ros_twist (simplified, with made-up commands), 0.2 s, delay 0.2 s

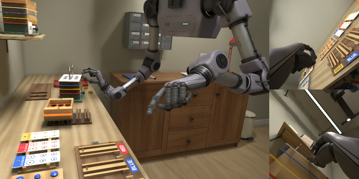R 377 -430 143, 90 -41 13, -7 16 98, 10, tips 15 34 123, 22 60 125, 5 58 125, -12 43 56, -28 40 51. L 472 387 185, 43 30 -85, -90 25 -36, 0, tips 32 -78 94, 26 -110 121, 5 -40 64, -11 -38 59, -27 -36 54. Base. Camera 864 747 396, -58 -78 -26, -81 58 5

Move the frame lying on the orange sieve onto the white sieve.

right_twist: {linear: {x: -0.073, y: 0.037, z: 0.040}, angular: {x: 0.00, y: 0.00, z: 0.00}}
right_gripper: {position: 0.011}
right_thumb: {thumb_x: 0.000, thumb_y: 0.000, thumb_z: 0.000}
right_index: {index_x: 0.002, index_y: 0.005, index_z: 0.000}
right_middle: {middle_x: 0.000, middle_y: 0.000, middle_z: 0.000}
right_ring: {ring_x: 0.001, ring_y: -0.006, ring_z: 0.021}
right_little: {little_x: 0.001, little_y: -0.004, little_z: 0.014}
left_twist: {linear: {x: 0.000, y: 0.000, z: 0.000}, angular: {x: 0.00, y: 0.00, z: 0.00}}
left_gripper: {position: 0.000}
left_thumb: {thumb_x: 0.000, thumb_y: 0.000, thumb_z: 0.000}
left_index: {index_x: 0.000, index_y: 0.000, index_z: 0.000}
left_middle: {middle_x: 0.000, middle_y: 0.000, middle_z: 0.000}
left_ring: {ring_x: 0.000, ring_y: 0.000, ring_z: 0.000}
left_little: {little_x: 0.000, little_y: 0.000, little_z: 0.000}
cmd_vel: {linear: {x: 0.000, y: 0.000}, angular: {z: 0.00}}
